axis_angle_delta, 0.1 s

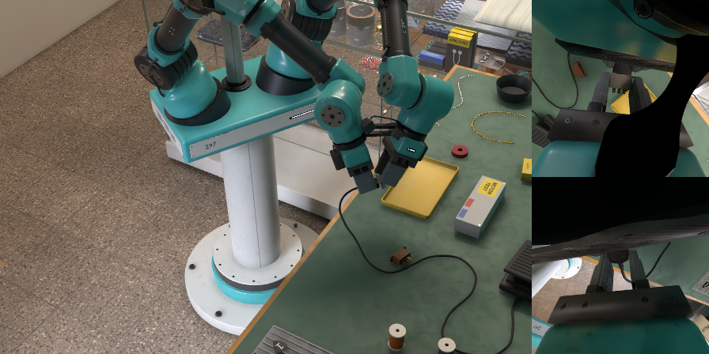R 688 -1 112, 29 18 -94, 92 -34 22, 27. L 701 44 124, 3 -50 -87, -92 33 -22, 32. Camera 1705 -646 1183, -70 29 -66, 43 90 -6

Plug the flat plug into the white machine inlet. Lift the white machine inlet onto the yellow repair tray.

right position: -0.2 -0.4 0.0; rotation: 0.10 -0.93 0.36 0.2; gripper: 0.1
left position: 0.1 0.0 -0.2; rotation: 0.55 -0.62 0.56 0.2; gripper: 0.0
